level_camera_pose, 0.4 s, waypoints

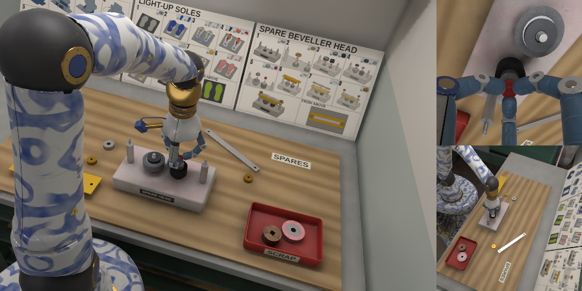R -20 606 595, 0 100 0, 25 0 97, 12, tips 0 -14 132, 12 6 132, -13 7 132. Base. Camera 721, 9 67 73, 99 -13 0
R495651399500600500525500597012t500500500i500500500m500500500 B500500500

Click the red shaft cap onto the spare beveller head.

R495653399500600500525500597000t500515488i480490481m519487481
